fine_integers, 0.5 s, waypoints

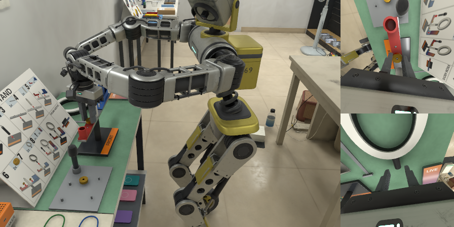R 548 -176 859, -25 5 -97, -19 -98 0, 40. L 501 156 951, 0 0 -100, 86 -50 0, 25. Base. Camera 324 1006 1472, -11 -85 -52, -99 12 1
54816,-17586,85898,-30780,2980,3991,3977,50110,15589,95091,27234,15656,40,2544,0,0,0

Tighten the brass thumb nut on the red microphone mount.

54806,-17579,85940,-30782,2978,3988,3977,49950,15668,95080,29196,11528,69,4045,-5,-3,0
